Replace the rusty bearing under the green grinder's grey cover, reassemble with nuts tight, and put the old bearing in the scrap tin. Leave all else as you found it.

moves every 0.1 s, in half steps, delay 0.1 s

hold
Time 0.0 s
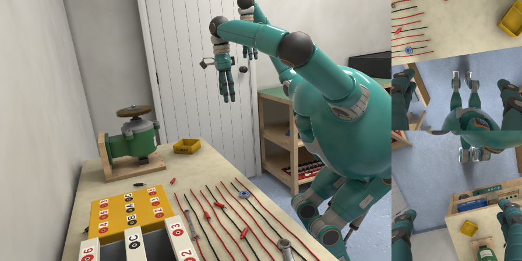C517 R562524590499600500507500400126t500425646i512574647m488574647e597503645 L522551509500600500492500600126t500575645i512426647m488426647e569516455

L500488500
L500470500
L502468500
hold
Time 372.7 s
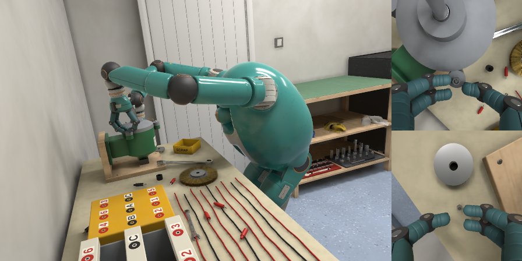C517 R425615574500600500485500401018t500482630i512517630m488517630e448531640 L426577512503599511589502455013t500516630i512485631m488486631e487536469

L502498500499456496500
L504496499498410491500
L506496499497394487500
L506498501497394487500
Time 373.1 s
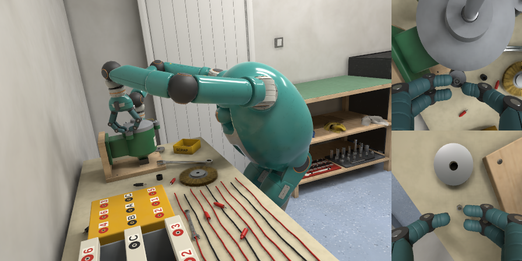C517 R425615574500600500485500401018t500482630i512517630m488517630e448531640 L427577512503599511600496505013t500516630i512486631m488486631e487535468

L505500503497394487500
L505498503498392489500
L505498505498392489500e504484499
L503500505497392487500
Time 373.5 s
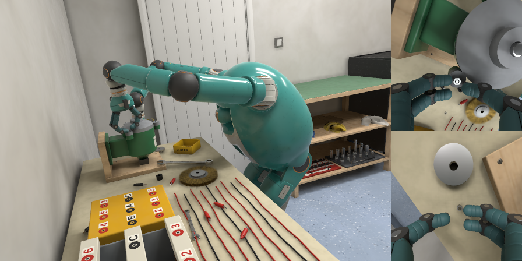C517 R425615574500600500485500401018t500482630i512517630m488517630e448531640 L428577513503599511572490569013t500516630i512486631m488486631e488534468

L501500504497392487500
L499498506499394487500
L499500506499394487500
L499500506497392487500e505482503
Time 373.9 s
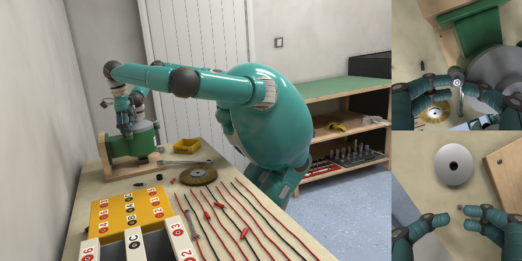C517 R425615574500600500485500401018t500482630i512517630m488517630e448531640 L428576514503599512490488599013t500516630i512486631m488486631e489530468

L499500504497392487500
L497498505497392487500
L495502503497392487500
L495498503496394489500
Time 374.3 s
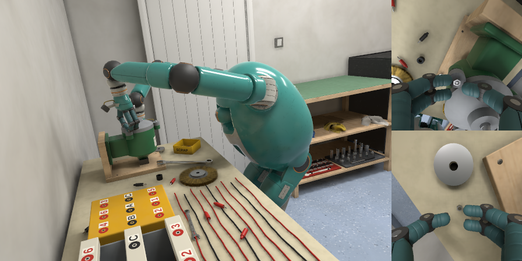C517 R425615574500600500485500401018t500482630i512517630m488517630e448531640 L427576515503599512427494568013t500516630i512486631m488486631e489528469

L496500501497394487500
L496500501497394487500
L494502499497394487500e502480511
L494502499497392487500
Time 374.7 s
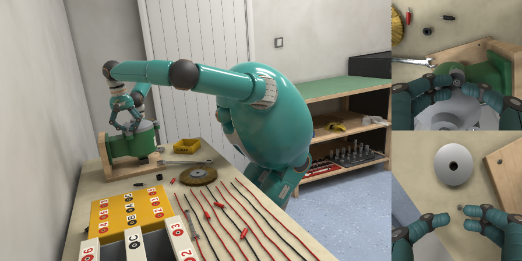C517 R425615574500600500485500401018t500482630i512517630m488517630e448531640 L426577515503599512401504486013t500516630i512486631m488486631e489524471

L496500499497392487500
L496502497497394487500
L497506495497394487500
L499506496496400489500t500495500i500504500m500504500
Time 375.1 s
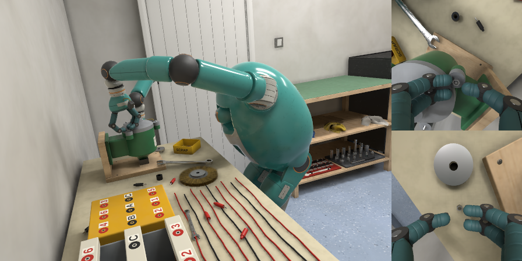C517 R425615574500600500485500401018t500482630i512517630m488517630e448531640 L425577514503599512442511419013t500516630i512486631m488486630e489521473

L498504498497436493500i500505500
Lt500495500i500505500m500504501
Lt500496500i500505500m500505500
L500502500500500500500t500499500i500500499m500505500
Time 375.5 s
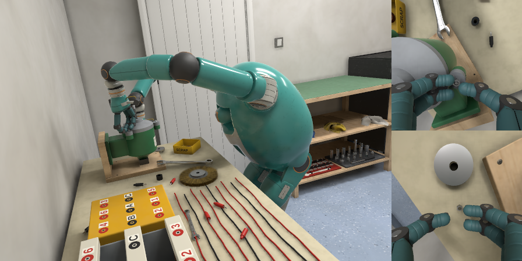C517 R425615574500600500485500401018t500482630i512517630m488517630e448531640 L425577514502599511468512406004t500511630i512489631m488490631e490520473

Lt500502500i500499500m500505500
Lt500498498i500503498m500501499
Lt500497498m500500499
L500502500500510500500i500504499m500500499
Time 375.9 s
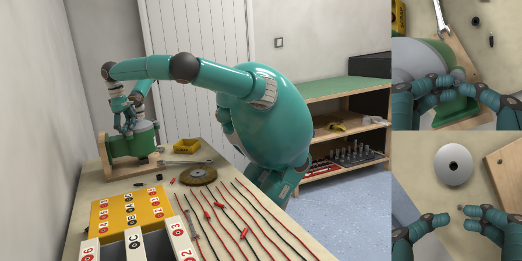C517 R425615574500600500485500401018t500482630i512517630m488517630e448531640 L425577514502599512468512406002t500511629i512489630m488494630e490520473

L500502502501550506500i500504499
L501502504504592511500t500496498i500505498m500501499
L503502505503612513500i500506498m500501499
L504502503503618515500t500495497i500506497e499510494
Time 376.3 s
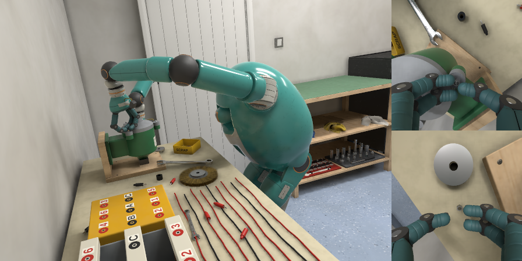C517 R425615574500600500485500401018t500482630i512517630m488517630e448531640 L425577515503599512429511430001t500510629i512489631m488495629e489522472

L506502501503618515500i500507497m500501500
L506502501503618515500t500494497
L506502499503618515500t500494496m500502499
L507502497505618513500t500493496i500508497m500502499
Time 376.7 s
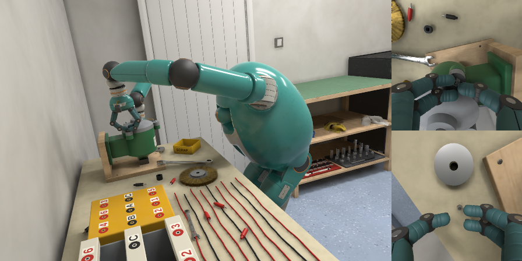C517 R425615574500600500485500401018t500482630i512517630m488517630e448531640 L426577515502599512402500521001t500510630i512489631m488496629e489526470

L505502497503616513500
L505502495503616515500t500492495i500509496m500502499e499508494
L503502495503616515500
L504502493503616513500t500491494i500509496m500502499
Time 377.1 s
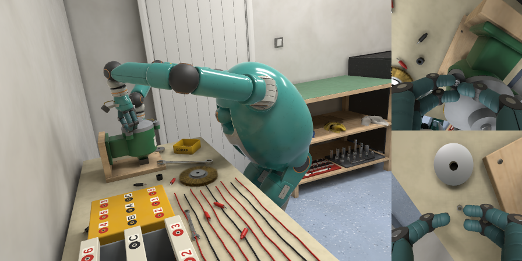C517 R425615574500600500485500401018t500482630i512517630m488517630e448531640 L427577515503599512454491588000t500510630i512490631m488498628e489529469

L502502492503616513500
L502502492503616513500
L500502492503618513500
L498502491503618513500t500490493i500510494m500502499
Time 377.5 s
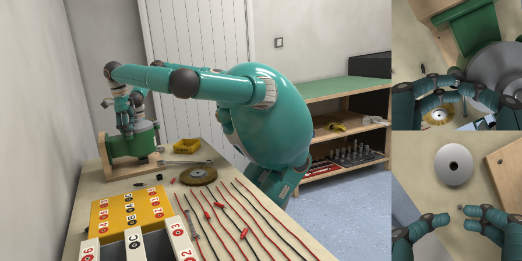C517 R425615574500600500485500401018t500482630i512517630m488517630e448531640 L428577514503599512529488595000t500510630i512490631m488498627e488531468

L498502491503616515500e496508499
L496502491503616515500t500489493i500512494m500503499e498508498
L493502493503616513500e498508500
L493502494503616513500t500488492i500513493m500503498
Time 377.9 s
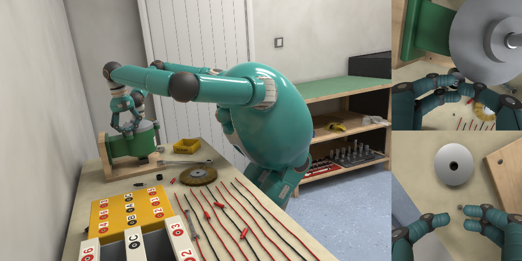C517 R425615574500600500485500401018t500482630i512517630m488517630e448531640 L427577513504599511596493528000t500509629i512490631m488500627e487534468

L493502494503616515500
L493502496503608513500t500490494i500510494
L493502496502568509500t500497498i500504498m500501499
Lt500501500i500499500m500499500
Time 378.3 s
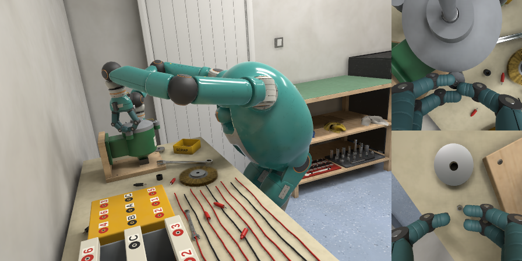C517 R425615574500600500485500401018t500482630i512517630m488517630e448531640 L426577513503599511591501460000t500509629i512489632m488500627e487536468

L496502497t500503500i500498500m500498500
L496502497500500500500t500504500i500497499m500496500
Lt500505500i500496499m500495500
Lt500506500i500495499m500490502
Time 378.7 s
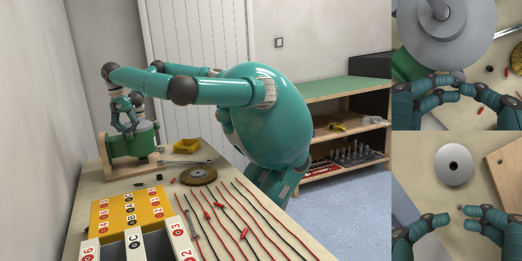C517 R425615574500600500485500401018t500482630i512517630m488517630e448531640 L426578512503599511589502455002t500512629i512487631m488497627e487537468

Lt500506501i500498500m500490503
hold
Li500501500m500495502
Lt500501500
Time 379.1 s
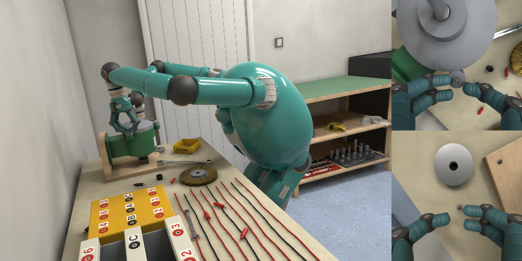C517 R425615574500600500485500401018t500482630i512517630m488517630e448531640 L426578512503599511589502455015t500518630i512485631m488486630e487537468

Lt500498500
Li500501500
hold
L500500500t500498500
L500500500500492498500
L502498500499452494500
L504498499498408489500
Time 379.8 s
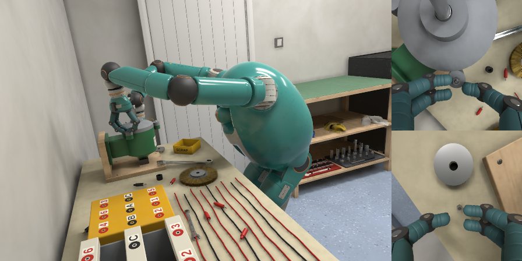C517 R425615574500600500485500401018t500482630i512517630m488517630e448531640 L426578512503599511592501462013t500516630i512485631m488486630e487537468

L506496499497388487500
L506496501497386487500e505484495
L505498505497386485500
L505500505497384485500
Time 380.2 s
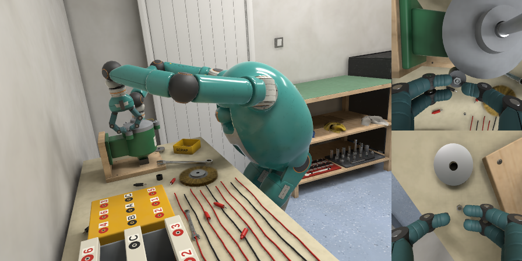C517 R425615574500600500485500401018t500482630i512517630m488517630e448531640 L427577512503599512591492541012t500515630i512485631m488486630e488534468

L503500505497384485500
L503498505497384487500e506482499
L501500504497384487500
L501500506497384485500
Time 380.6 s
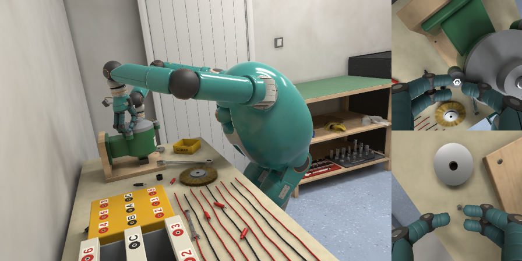C517 R425615574500600500485500401018t500482630i512517630m488517630e448531640 L428577514503599512527488596012t500515630i512485631m488486630e488532467

L499500506497384485500
L497500505497384485500
L497498505497384485500e503482507
L495500503497386485500
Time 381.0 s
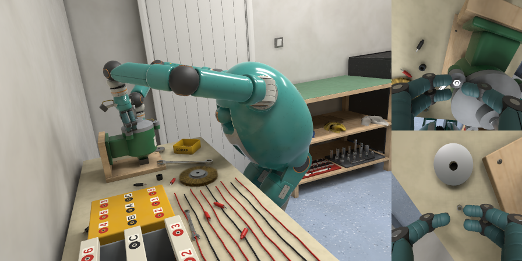C517 R425615574500600500485500401018t500482630i512517630m488517630e448531640 L427577515503599513435492575012t500515630i512485631m488486630e489528469

L495500503495384485500
L494502501495384485500
L494500501497386487500
L496500501497386487500e505480507
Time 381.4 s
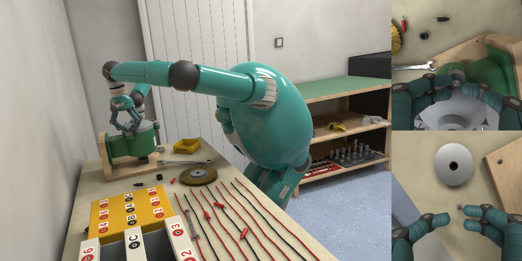C517 R425615574500600500485500401018t500482630i512517630m488517630e448531640 L426577515503599513400503499012t500515630i512485631m488486630e489525470

L496500499497384485500
L495500497497384485500
L495502495497384485500
L497504495495386485500
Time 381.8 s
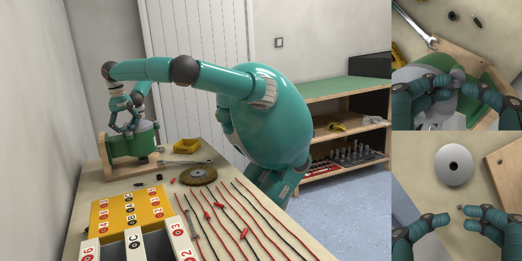C517 R425615574500600500485500401018t500482630i512517630m488517630e448531640 L425577515502599512437511423012t500515630i512485631m488486630e490522472

L499506496495386485500
L499504496497392487500t500496500i500505500m500504501e505482507
L501504496498432491500i500505500m500505500
L500504498499476496500t500496500i500505500
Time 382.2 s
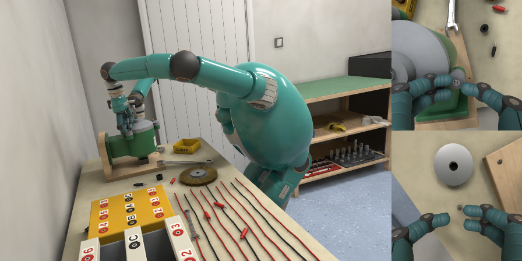C517 R425615574500600500485500401018t500482630i512517630m488517630e448531640 L425577514503599512504512401007t500513630i512488631m488488631e490519473

Lt500496500i500502500m500506500
L498504498500500500500t500496500i500499500m500505500
Lt500501500m500505500
Lt500497497i500505497m500502498
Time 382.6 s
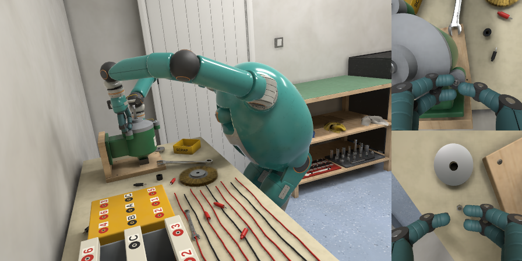C517 R425615574500600500485500401018t500482630i512517630m488517630e448531640 L425577513503599512506512401002t500510630i512488631m488493631e490519474

Li500507497m500501498
L500504500500508502500t500499499i500504499m500499499
L500504502501548506500t500497498i500505498m500500499
L499504504502592511500t500496498i500505498
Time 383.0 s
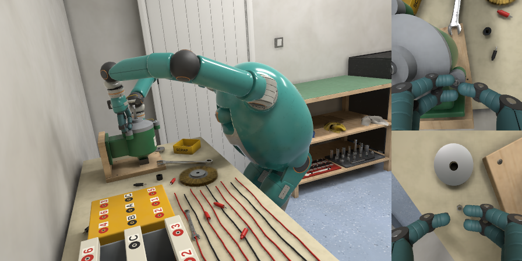C517 R425615574500600500485500401018t500482630i512517630m488517630e448531640 L425577514502599512499513401001t500510629i512489631m488495629e490519473

L501504504503614515500i500506498m500501500
L503502505503618515500t500495498m500502500
L504502503503618515500t500495497i500507497
L505502503505618515500t500494496i500508496m500502499e498514491
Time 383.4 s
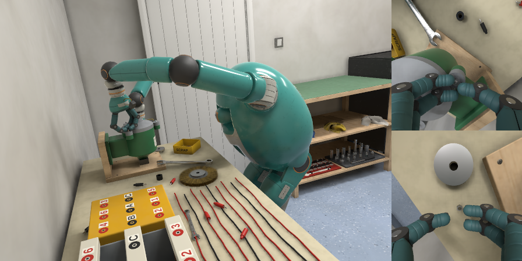C517 R425615574500600500485500401018t500482630i512517630m488517630e448531640 L425577515503599512427510433000t500510629i512489631m488496629e489522472

L506502501505618515500i500509496m500502499
L506502501503618515500
L506502499503616515500t500492495m500502499
L505502497503616515500
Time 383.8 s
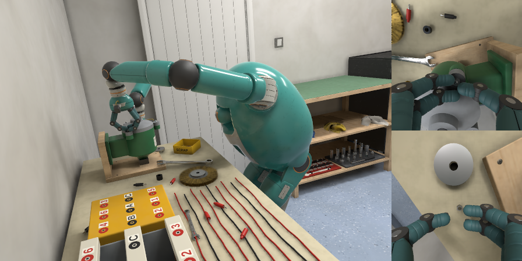C517 R425615574500600500485500401018t500482630i512517630m488517630e448531640 L426577515503599513401501514000t500510629i512489631m488498628e489526470

L505502495505616515500t500491494i500510495m500502499e502514488
L505504495505616515500
L503504495503616515500t500490493i500511495m500502499
L502504492503614515500
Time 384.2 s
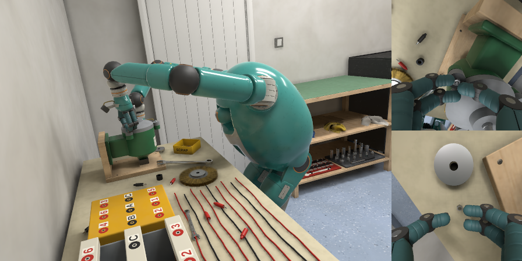C517 R425615574500600500485500401018t500482630i512517630m488517630e448531640 L428577515503599513457490590000t500510630i512489631m488499627e489530468

L502504492505614513500t500489493i500512495m500503499e499514494
L500504492505616513500t500488492e501510494
L498504491503616515500
L497504493503614515500t500487491i500513494m500503498
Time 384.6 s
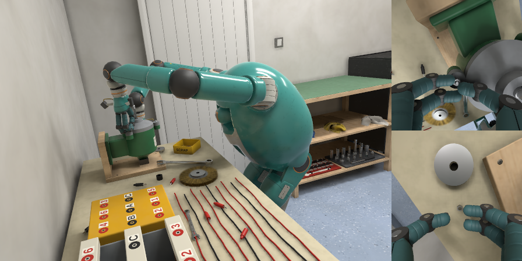C517 R425615574500600500485500401018t500482630i512517630m488517630e448531640 L428577514503599512541487590000t500510630i512489631m488500628e488532467

L495504493503614515500
L495504493503616513500
L493504494503616513500
L493504494505614515500
